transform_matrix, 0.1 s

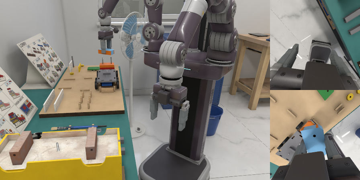R 139 -486 193, 0 0 -100, -98 -19 0, 51. L 524 184 125, 0 0 -100, 0 -100 0, 94. Base. Camera 1049 458 483, -72 -57 -40, -62 79 1
right matrix: 0.194 -0.981 0.000 0.139 -0.981 -0.194 -0.001 -0.486 0.001 0.001 -1.000 0.193; gripper: 0.051
left matrix: 1.000 0.000 -0.002 0.524 0.000 -1.000 0.001 0.184 -0.002 -0.001 -1.000 0.125; gripper: 0.094
base: 0.000 0.000 0.000

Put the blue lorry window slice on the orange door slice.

right matrix: 0.461 -0.888 -0.001 0.145 -0.888 -0.461 0.000 -0.480 -0.001 0.001 -1.000 0.193; gripper: 0.043
left matrix: 1.000 0.000 -0.001 0.524 0.000 -1.000 0.000 0.184 -0.001 0.000 -1.000 0.125
